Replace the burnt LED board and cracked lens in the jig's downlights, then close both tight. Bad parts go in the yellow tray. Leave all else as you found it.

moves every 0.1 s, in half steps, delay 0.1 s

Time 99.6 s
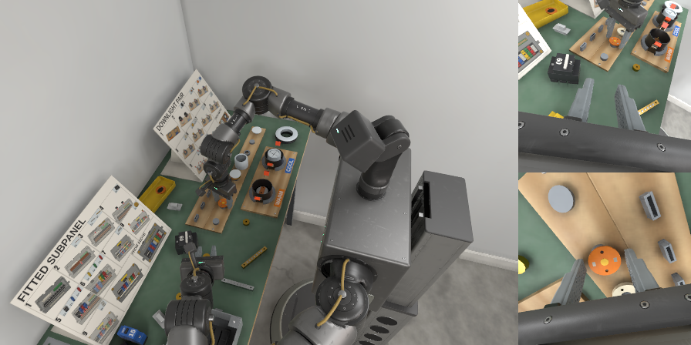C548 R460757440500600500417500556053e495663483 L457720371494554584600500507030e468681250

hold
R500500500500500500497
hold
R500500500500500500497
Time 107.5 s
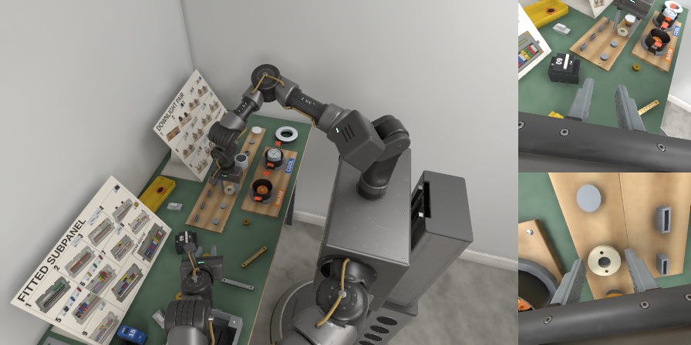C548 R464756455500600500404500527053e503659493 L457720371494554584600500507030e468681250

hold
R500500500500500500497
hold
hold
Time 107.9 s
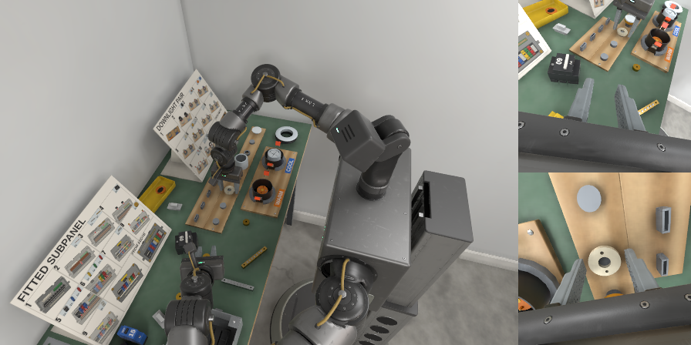C548 R464756455500600500404500527050e503659493 L457720371494554584600500507030e468681250

R502500500500500500497
hold
R500500500500500500497
hold
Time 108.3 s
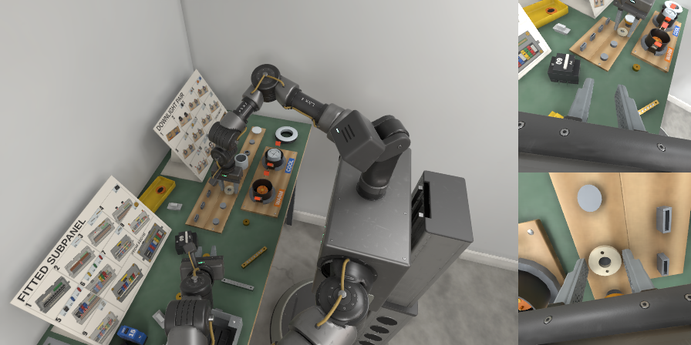C548 R465756455500600500404500527044e503659494 L457720371494554584600500507030e468681250

R500498500500500500497
hold
R500500500500500500497
R500500500
hold
R500500500500500500497
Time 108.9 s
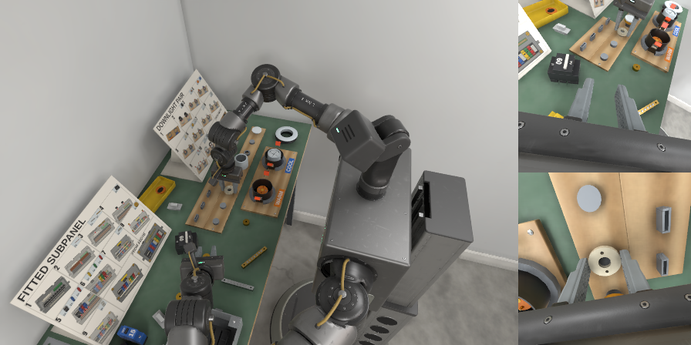C548 R464756455500600500404500527041e503658493 L457720371494554584600500507030e468681250

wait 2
R500484500
R502466500
R502440500
R508426499
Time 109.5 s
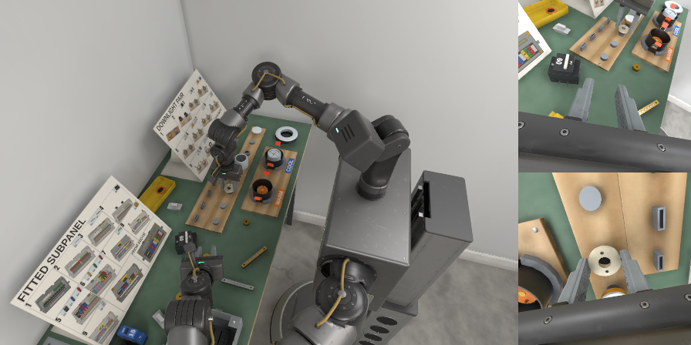C548 R465750455500600500404500527041e504655494 L457720371494554584600500507030e468681250

R529422498
R553434496e535450520
R580460492e540464528
R599484489e539480534
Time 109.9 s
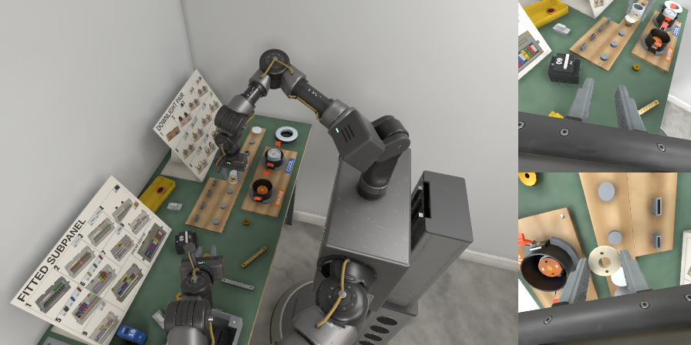C548 R474737454499600501404499527041e511645498 L457720371494554584600500507030e468681250

R605498490e534492532
R601502491e530494529
R582506493e521500521
R558508493e512500514
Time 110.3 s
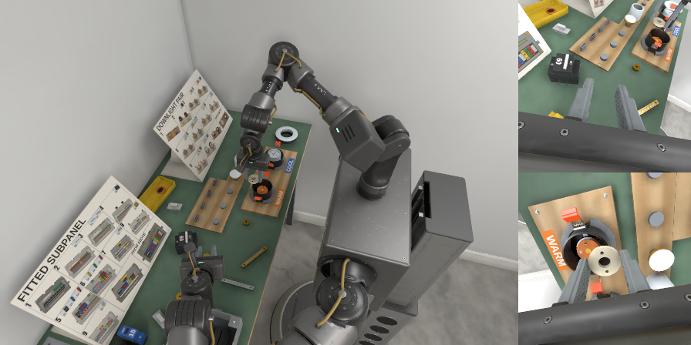C548 R493737452499600501404499527041e517644503 L457720371494554584600500507030e468681250

R531506497
hold
R502502500
hold
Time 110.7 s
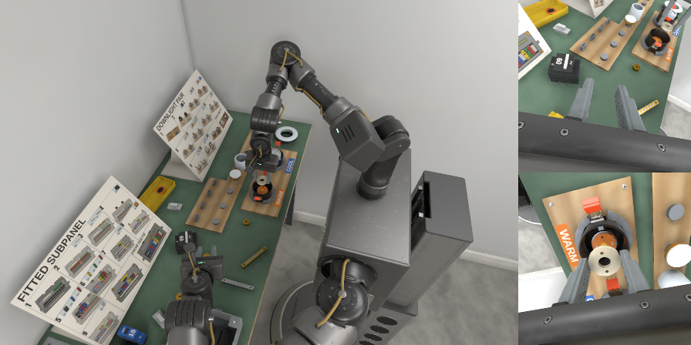C548 R497738452499600500404499527041e517644504 L457720371494554584600500507030e468681250

hold
hold
R500518500
R500536500498500500500
R502548500
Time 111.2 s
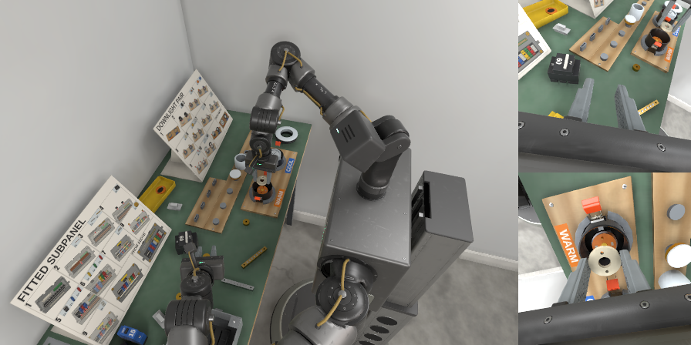C548 R497740452500600500404500527041e516647504 L457720371494554584600500507030e468681250

R502548500
R500540500
R500526500
R500520500
